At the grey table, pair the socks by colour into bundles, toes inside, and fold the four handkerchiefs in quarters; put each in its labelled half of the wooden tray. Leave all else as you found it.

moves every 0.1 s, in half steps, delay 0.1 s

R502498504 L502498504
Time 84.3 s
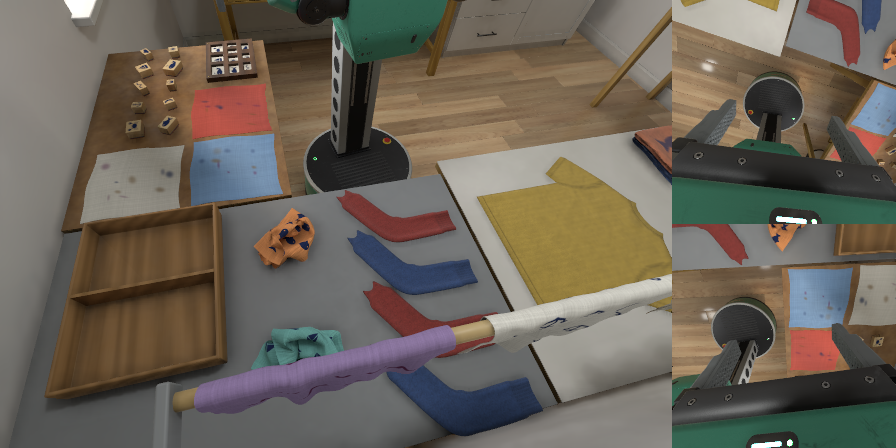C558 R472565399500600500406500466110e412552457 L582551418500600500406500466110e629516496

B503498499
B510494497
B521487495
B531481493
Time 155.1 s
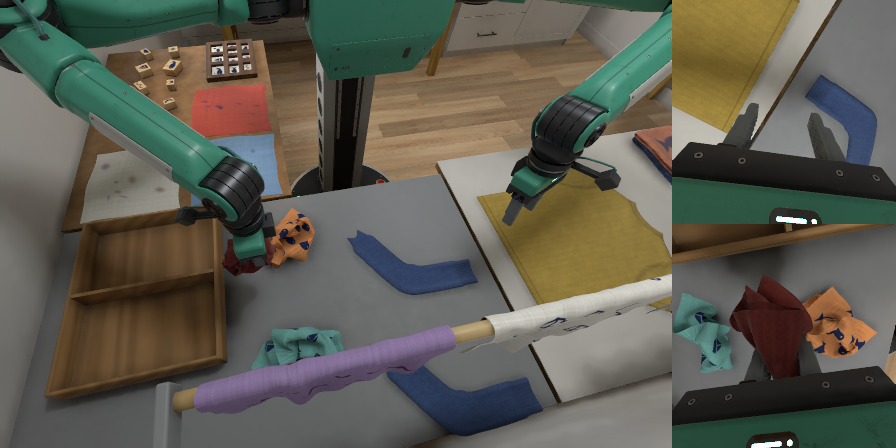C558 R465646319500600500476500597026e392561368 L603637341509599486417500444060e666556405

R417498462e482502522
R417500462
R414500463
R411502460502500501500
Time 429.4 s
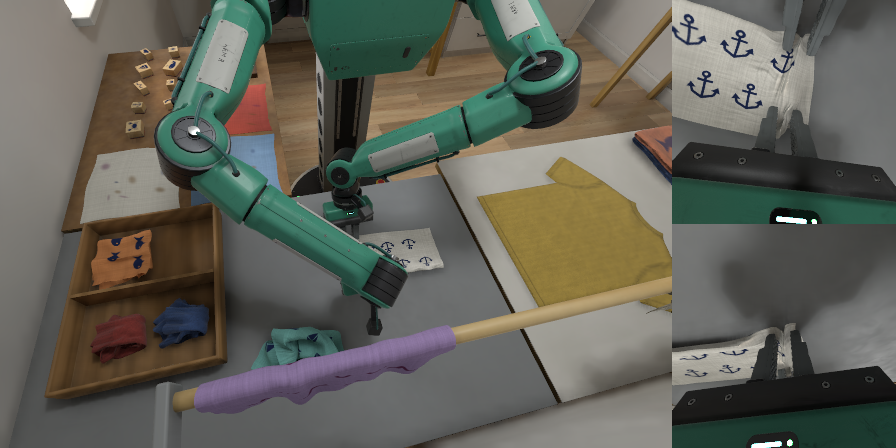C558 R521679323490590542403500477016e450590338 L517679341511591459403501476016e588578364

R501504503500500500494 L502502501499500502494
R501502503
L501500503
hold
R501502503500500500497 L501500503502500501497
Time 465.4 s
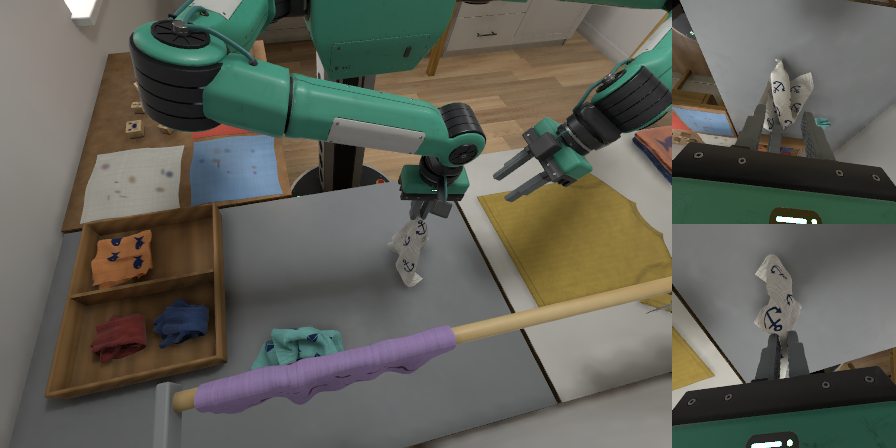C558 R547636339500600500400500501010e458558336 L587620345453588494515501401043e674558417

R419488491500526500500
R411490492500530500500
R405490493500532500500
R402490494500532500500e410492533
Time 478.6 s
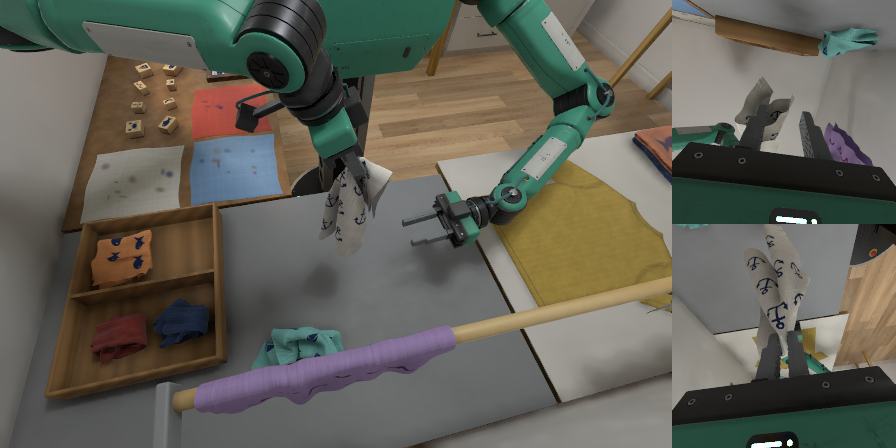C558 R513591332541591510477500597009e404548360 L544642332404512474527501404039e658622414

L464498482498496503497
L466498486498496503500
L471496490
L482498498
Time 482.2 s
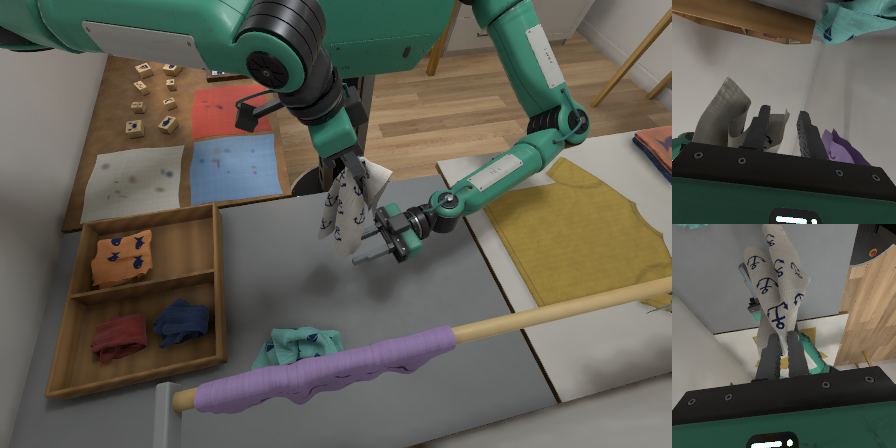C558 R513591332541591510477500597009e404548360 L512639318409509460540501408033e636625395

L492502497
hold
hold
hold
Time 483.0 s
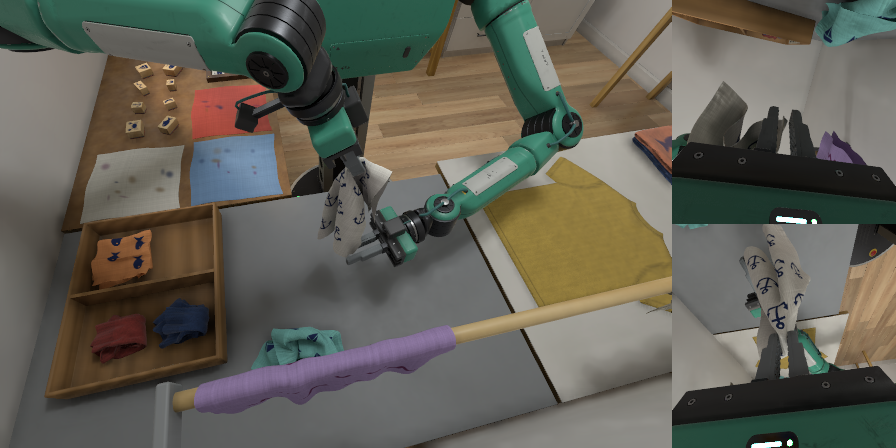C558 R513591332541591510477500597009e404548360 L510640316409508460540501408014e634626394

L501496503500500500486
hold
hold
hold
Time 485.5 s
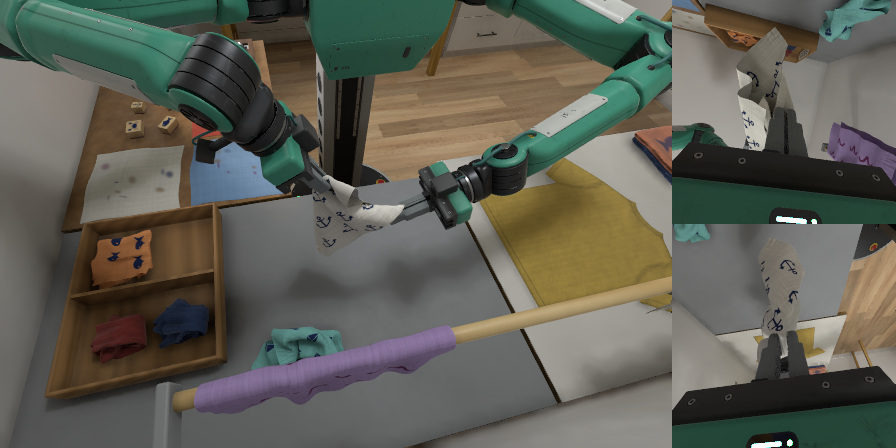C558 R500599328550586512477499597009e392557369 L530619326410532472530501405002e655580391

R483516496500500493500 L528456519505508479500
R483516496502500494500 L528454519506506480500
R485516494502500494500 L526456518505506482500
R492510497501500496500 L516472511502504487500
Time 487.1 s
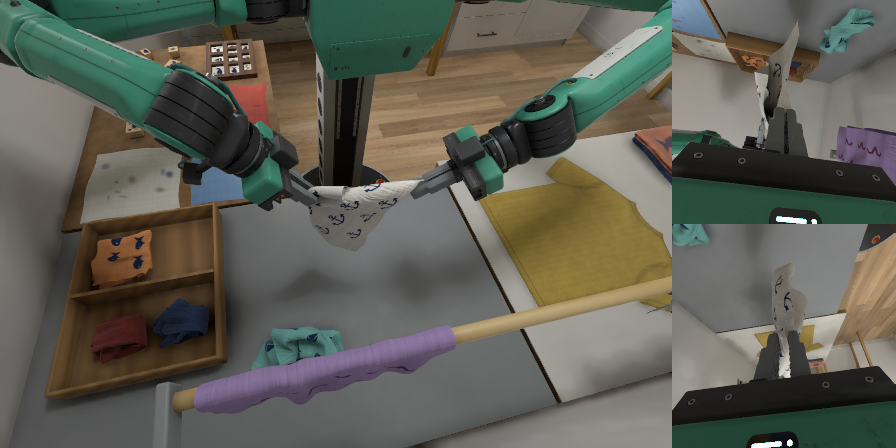C558 R495604326556582514477500597019e388562373 L538607331416550479524501403002e655551394

hold
R503498502500500500520
hold
hold
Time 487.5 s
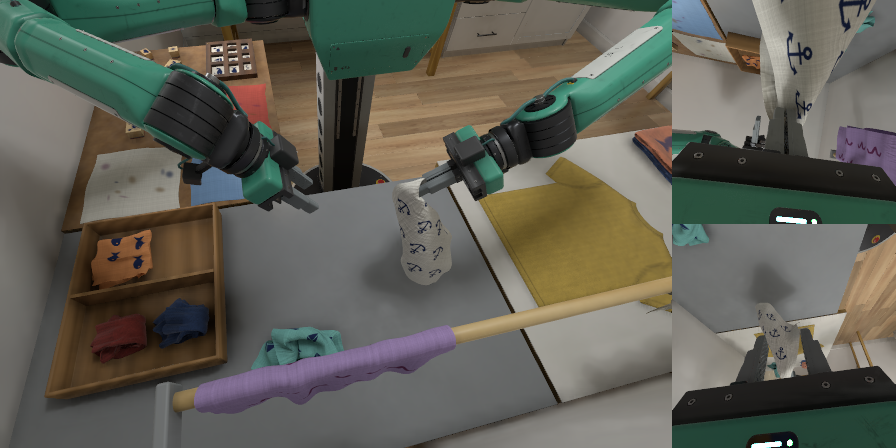C558 R495604326556582514477500597039e388562373 L538607331416550480524501403002e655551394

hold
hold
hold
hold
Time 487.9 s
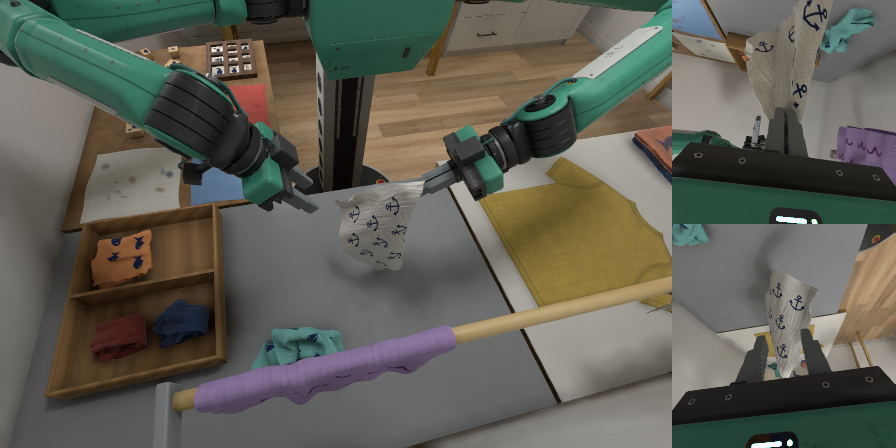C558 R495604326556582514477500597039e388562373 L538607331416550479524501403002e655551394

R482514498502500489500 L508482506502500494500
R466530493504500476500 L516466509502500487500
R458534493505500472500 L514462512503500485500
R464534492505500472500 L514466512502502487500
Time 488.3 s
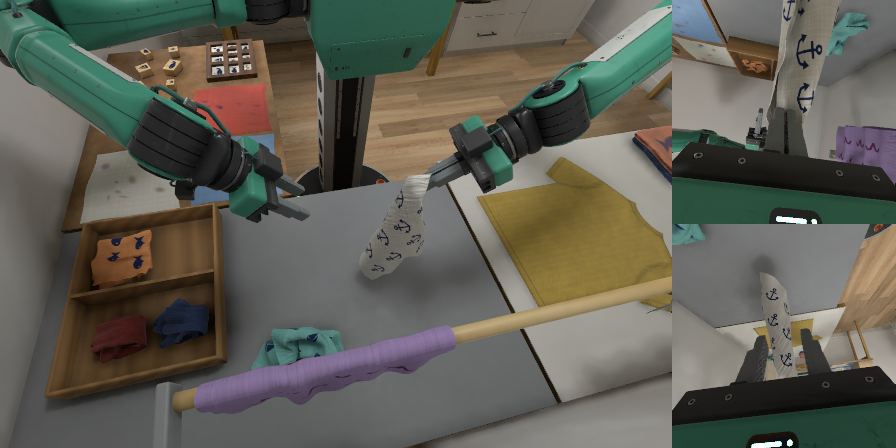C558 R492607325562577515477499597039e384566376 L540604332418554480524501403002e655544396

R476538493505500475500 L517470507502502489500
R485538494505500475500 L518472505502500489500
R491538496505500475500 L515476506502500489500
R494538498505500475500 L510478507501500491500
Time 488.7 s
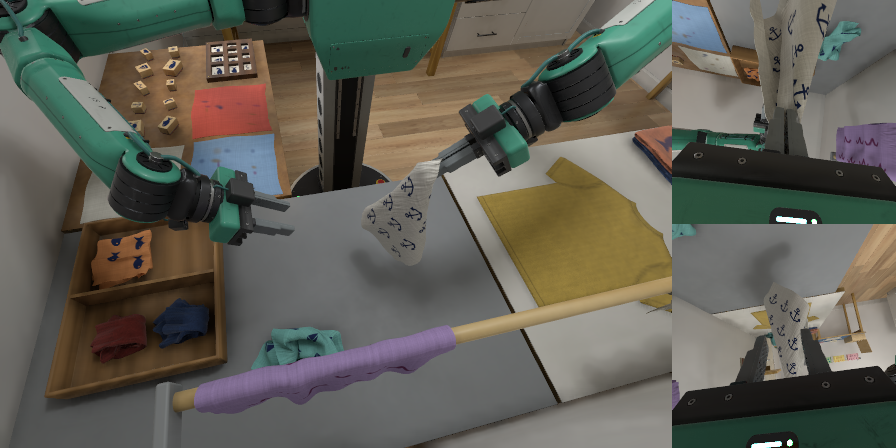C558 R486616323577561519476500597039e380572382 L543597333423561481524500403002e653534399

R500540500505502475500 L508480506501500491500
R506540502505502475500 L509482504502500494500
R511542502505500475500e511524484 L509486504502500494500
R516542501505500475500e515524479 L509486504502500494500
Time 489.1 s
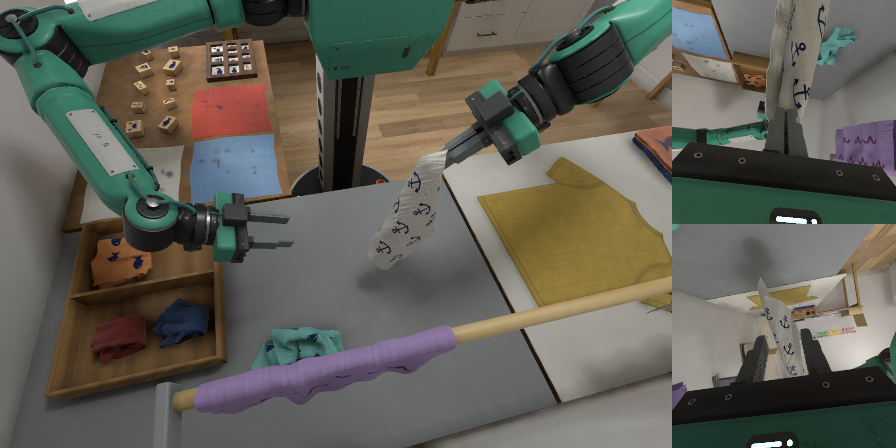C558 R485626323589541521477499597039e380578382 L545592334428567482524501403002e651527402

R521542505504500473500 L507488505502500494500e489482502
R524544507505500475500 L505488503501500496500e489482502
R529544508505500475500 L504490505499502497500
R532542507504500476500 L505494503499502497500
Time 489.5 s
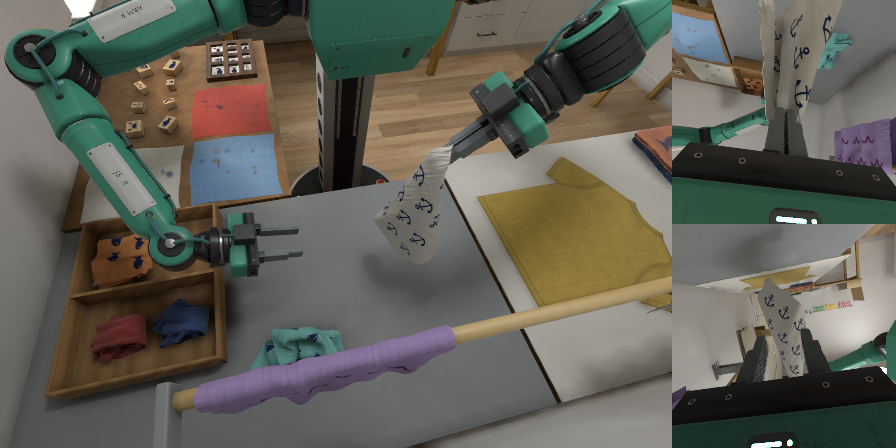C558 R490636323595521523477499597039e384584378 L546590334430570483524501403002e649523403

R523524506502500487500
R509506504501500496500
hold
hold
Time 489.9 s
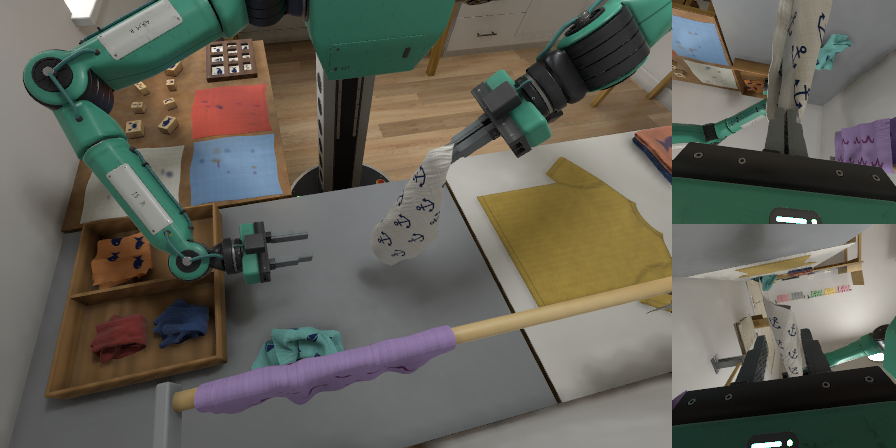C558 R493641324597512523477500597039e387590375 L546590334431571484523500403002e649522403

L501498503
hold
R502498501
R503498499
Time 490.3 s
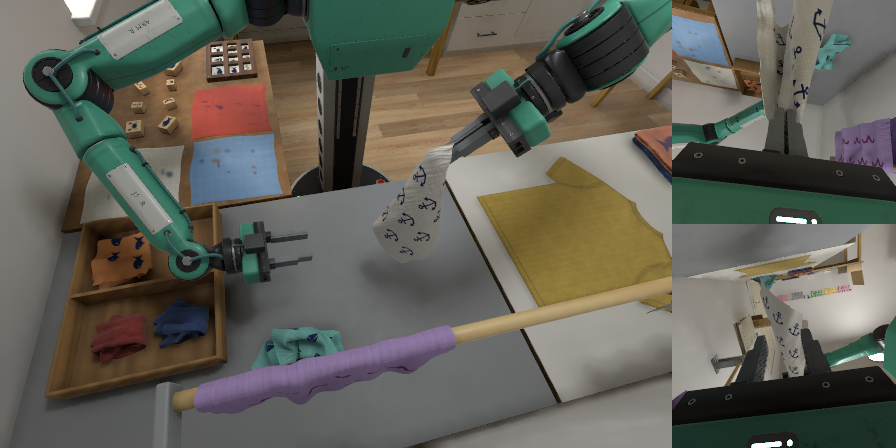C558 R493641324597512523477500597039e387591375 L546590334431571484523500403002e649522403

hold
hold
hold
hold
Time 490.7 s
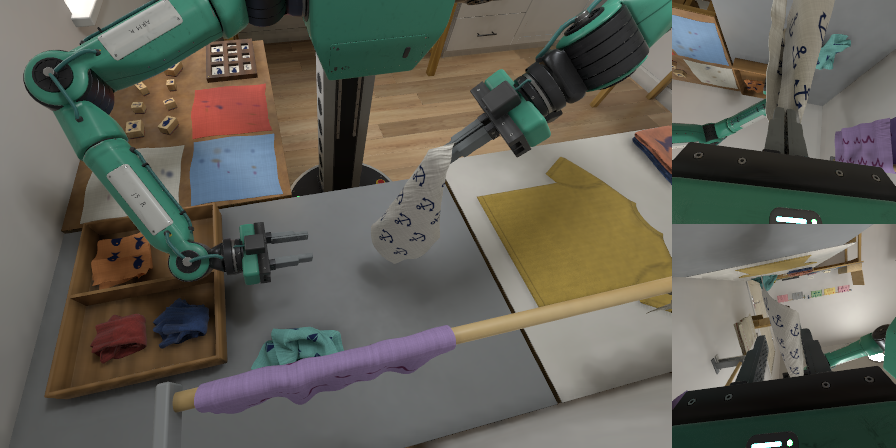C558 R494641323597512523477500597039e387591375 L546590334431571484524500403002e649522403

hold
hold
hold
hold
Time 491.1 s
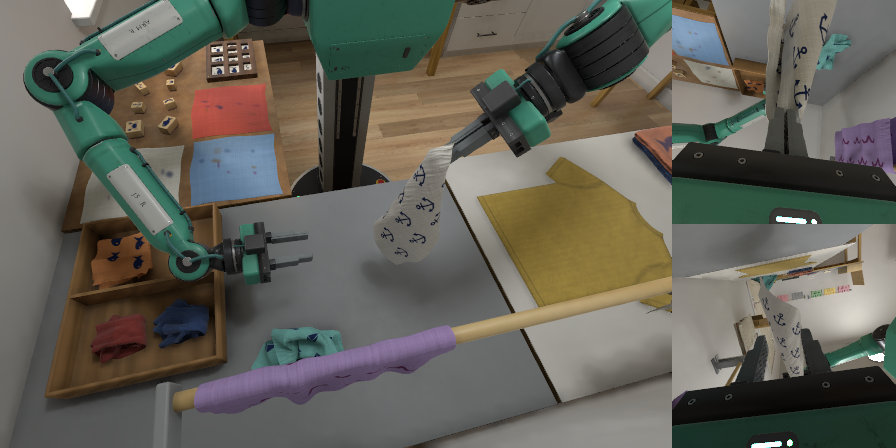C558 R494641323597512523477500597039e387591375 L546590334431571484523500403002e649522403

hold
hold
hold
hold
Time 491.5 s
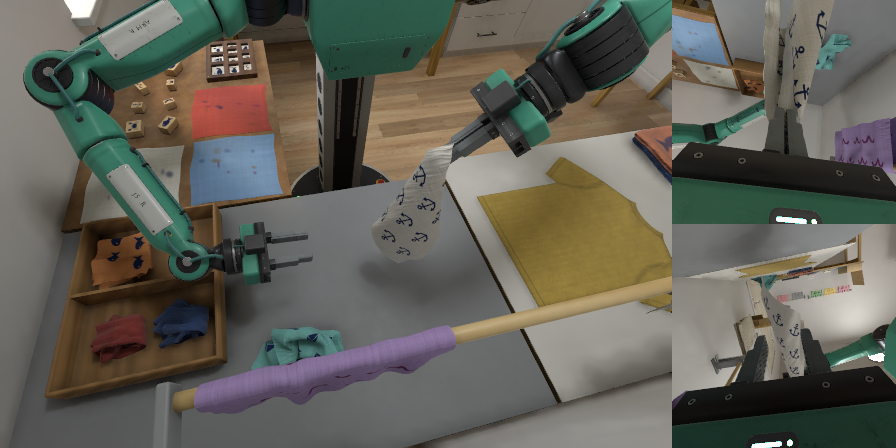C558 R494641323597512523477500597039e387591375 L546590334431571484524500403002e649522403

hold
hold
hold
hold
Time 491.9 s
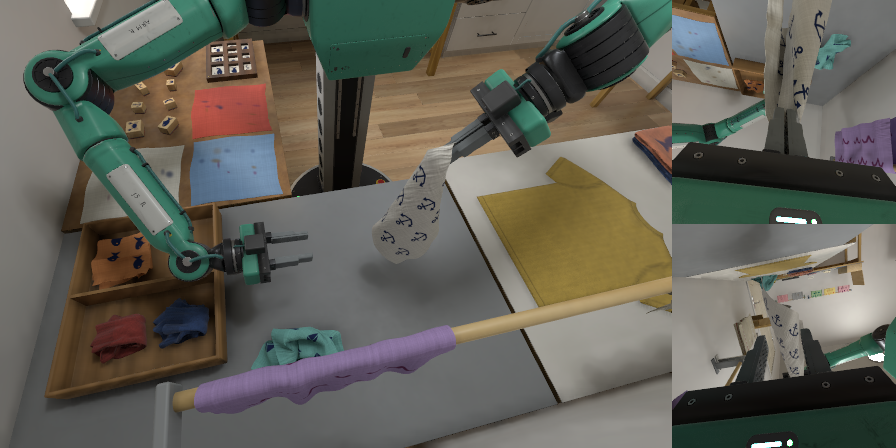C558 R494641323597512523477500597039e387591375 L546590334431571484524500403002e649522403

hold
hold
hold
hold
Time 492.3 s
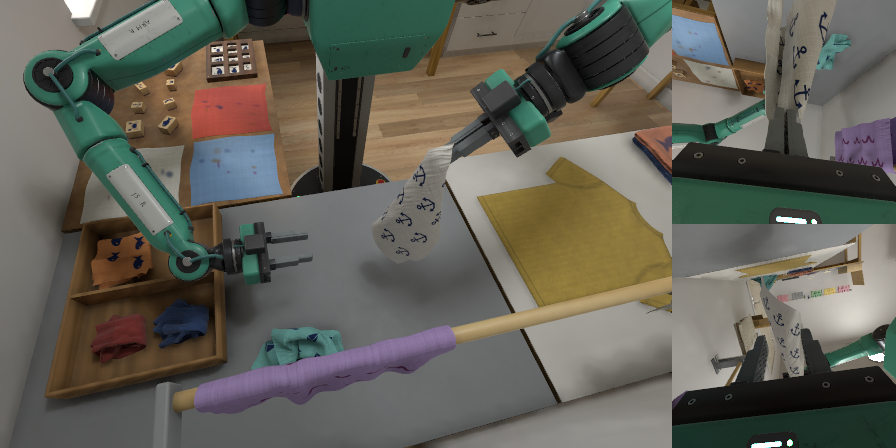C558 R494641323597512523477500597039e387591375 L546590334431571484524500403002e649522403

hold
hold
hold
hold
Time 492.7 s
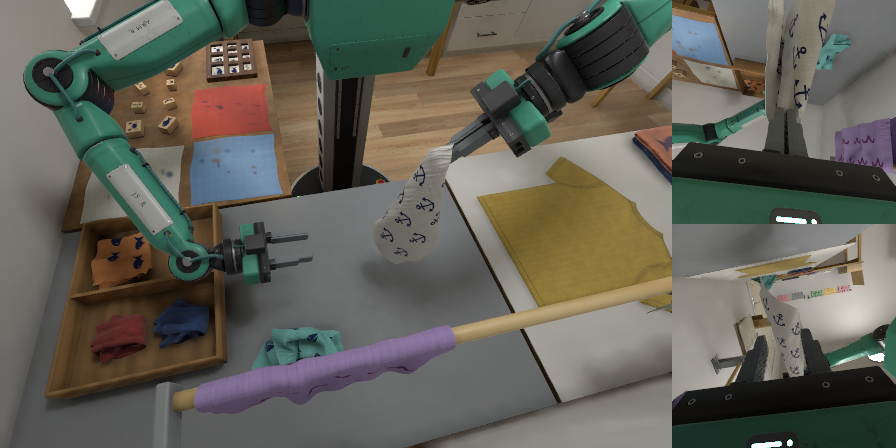C558 R494641323597512523477500597039e387591375 L546590334431571484524500403002e649522403

hold
hold
hold
hold
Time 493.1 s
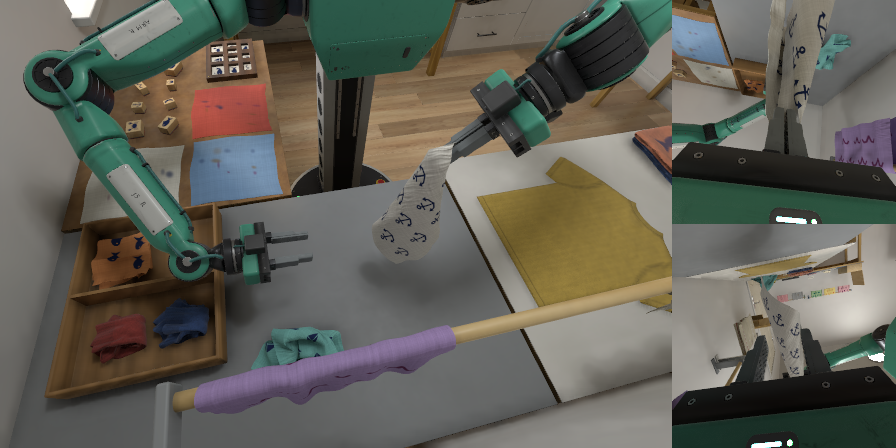C558 R494641323597512523477500597039e387591375 L546590334431571484524500403002e649522403

hold
hold
hold
hold
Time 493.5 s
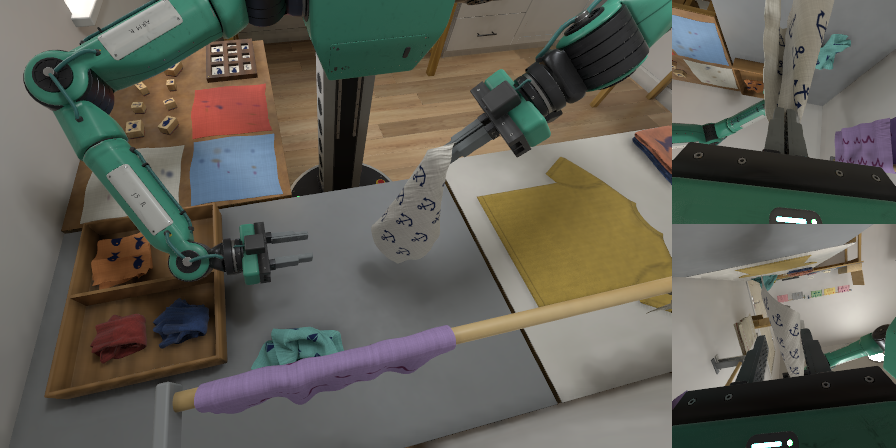C558 R494641323597512523477500597039e387591375 L546590334431571484524500403002e649522403

hold
R506498509500502500500 L502498501501488498500
R510500514500506500500 L501498503502478494500
R510500517500508500500 L499496504501474491500
R510500517500508500500 L498496503503474492500
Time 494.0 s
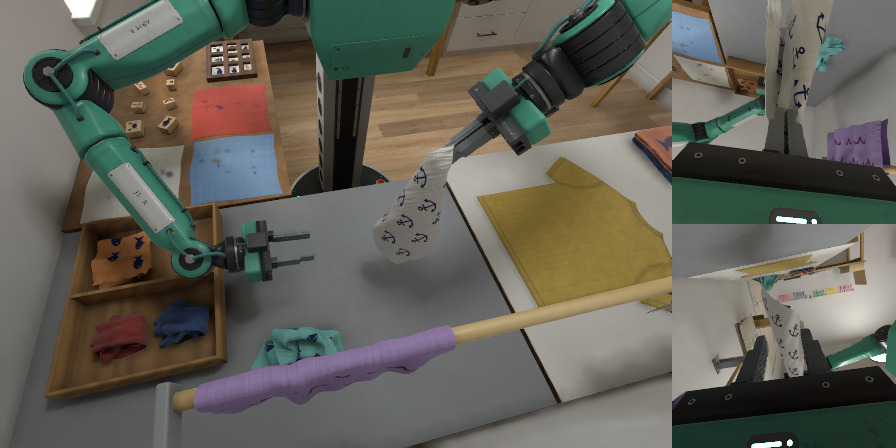C558 R494641324597512522478500598039e387591376 L546590334433571480530501404002e646517405

R511500515500508500500 L499496502502474494500
R513502513500510500500 L501498498502474494500
R513502516500510500500 L502498501505474493500
R511500515498508499500 L501496503503474495500
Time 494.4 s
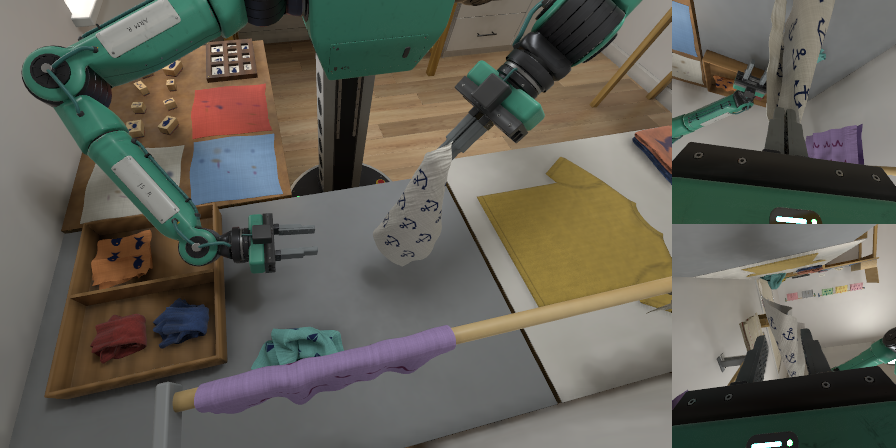C558 R497642328598512514486499599039e385591379 L545589334443576468550501413002e635504409

R511500515498508499500 L501496503502474494500
R511500515500508500500 L502498501503474495500
R511500515500510500500 L500498500503474495500
R513502513500510500500 L500498500503472495500
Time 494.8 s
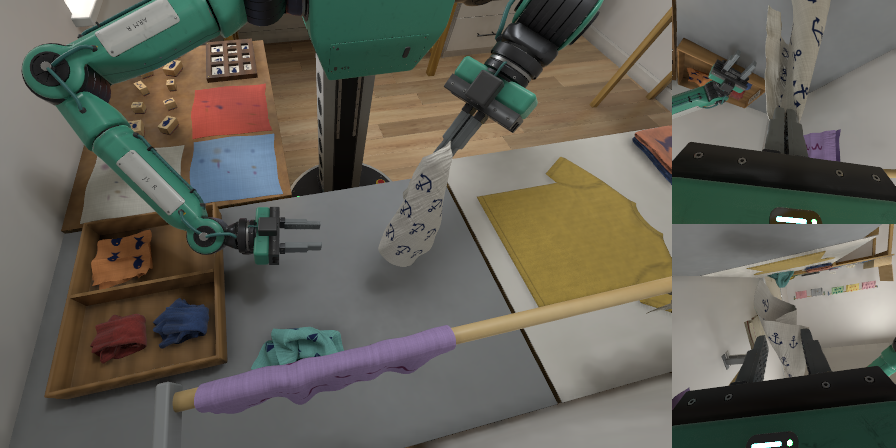C558 R499643331599511508492500600039e383591381 L545589334454579459566501425002e620492414

R513502513500508500500 L502498501503472495500
R511502515500508500500 L502498501502474497500
R511500515498510499500 L502498501504474498500
R513500513500510500500 L502496501504474498500
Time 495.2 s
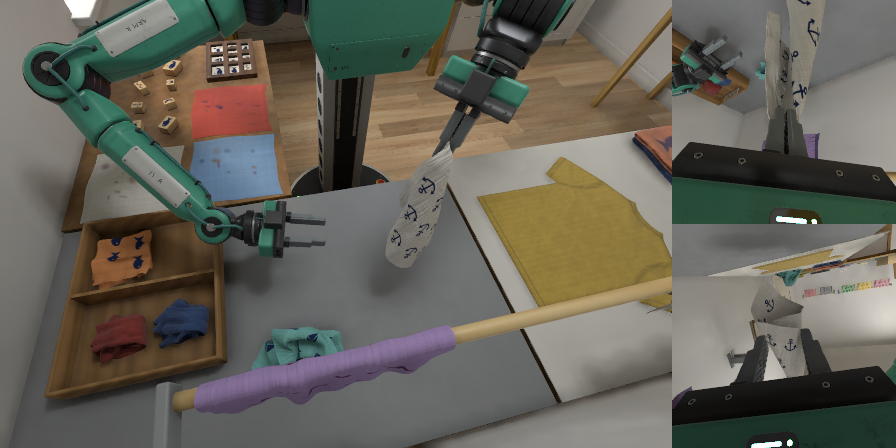C558 R501643333599511502498500600039e382592383 L545589333464581454579500439002e603484419

R513502513500510500500 L499496502502474497500e443488512
R511502515500510500500 L499498502502474497500
R513500513498510499500 L502498501504474498500e454496507
R513500513498510499500 L502496501504472498500e461498507
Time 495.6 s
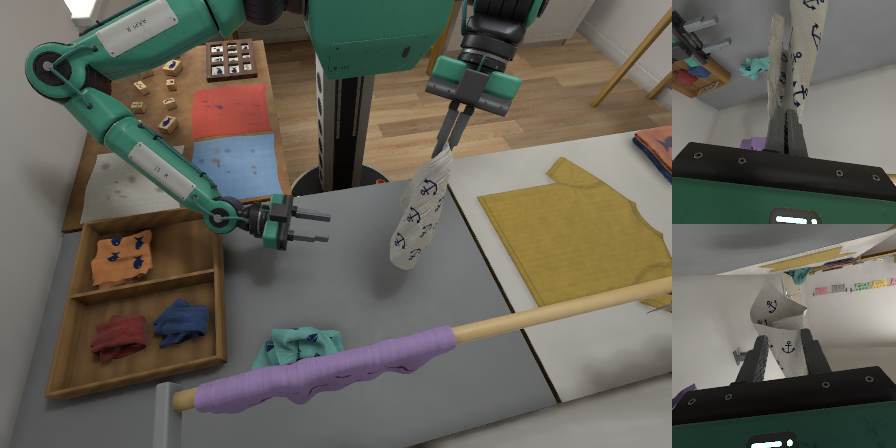C558 R504644336599511493507500600039e381593386 L545588333476583449591500458002e589481423

R511500512500510500500 L502496501503472499500
R511500515501510498500 L500496500503474499500e455500505
R511500512499510497500 L500496500503474499500
R513502513498510499500 L500498500503472499500e459504503
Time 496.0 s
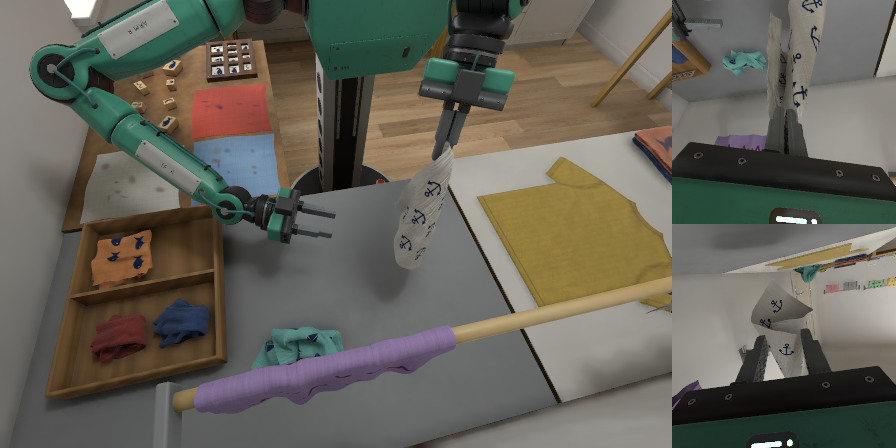C558 R506645339598510485515500599039e380595388 L545588332488585448597500478002e580480425

R513502513500510500500 L502498501503472499500
R513502513500510500500 L502496501503474499500
R513502513500510500500 L501496503503474499500e464506499
R513500513500512500500 L499498502503474499500e472506495
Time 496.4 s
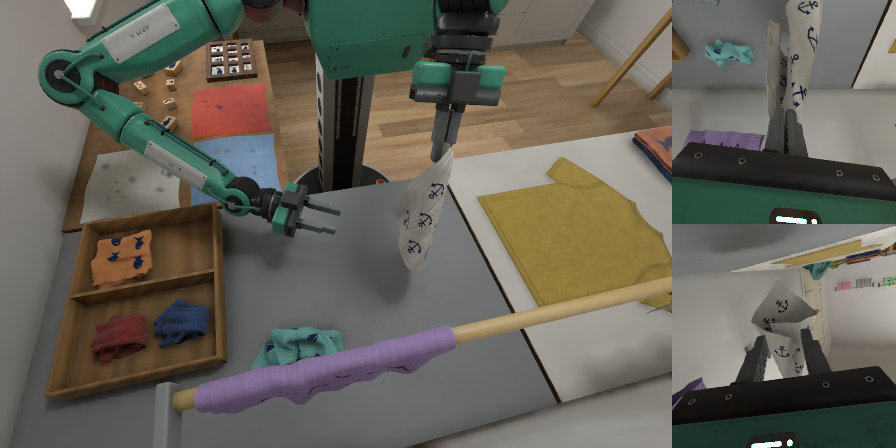C558 R508645341597509477523500597039e380599391 L544587332499586449600501498002e571481427

R513500513498512499500 L500498500501474498500e477508494
R511502512498510499500 L502498501501474498500
R506502509500506500500e501524520 L502498501500484500500
hold
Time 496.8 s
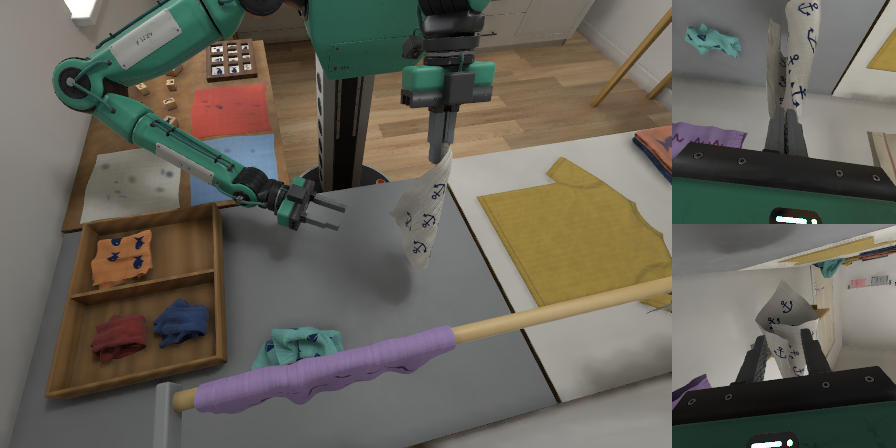C558 R510646343595509469531500595039e380606396 L544587332509587451598500519002e565482427

L502498504
hold
hold
hold
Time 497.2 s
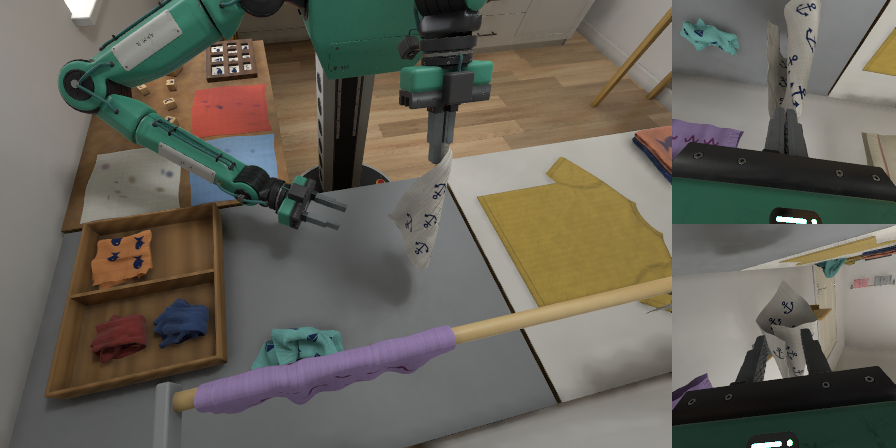C558 R511646344594509468532500595039e380607397 L544587331510587451598500520002e564482427

hold
hold
hold
hold
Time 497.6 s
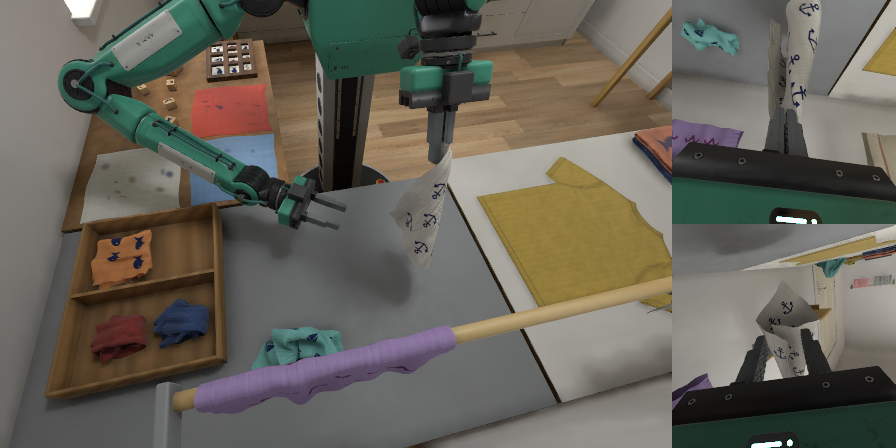C558 R510646344594509468532500595039e380607397 L544587331510587451598500520002e564482427

hold
hold
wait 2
R501496498500498500500 L503498502506490502500e525504478
R500494493500494500500 L503498502512482504500e537508464
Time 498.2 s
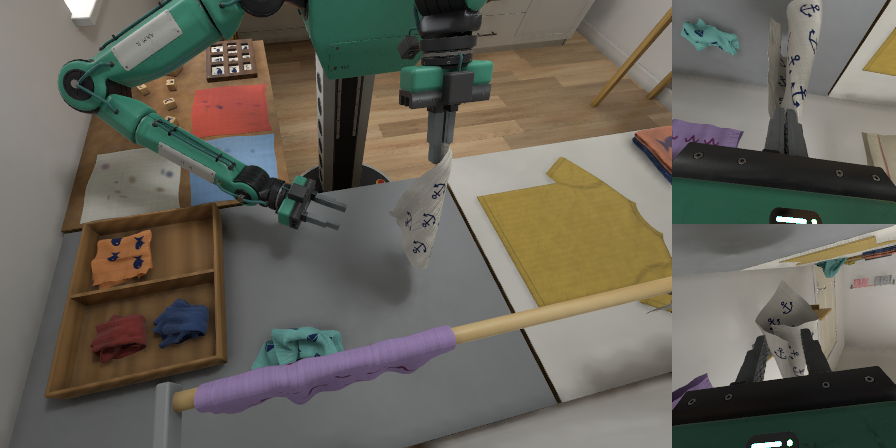C558 R510646344594509468532500595039e380607397 L544587331510587451598500520002e564482427

R500492490499492502500 L502500501514478505500e533510462
R498494492499492502500e501484484 L502500501512478504500e530512463
R497494493500492500500 L501498503512480504500e532514461
R498494496500492500500 L501498506513480506500e533516462
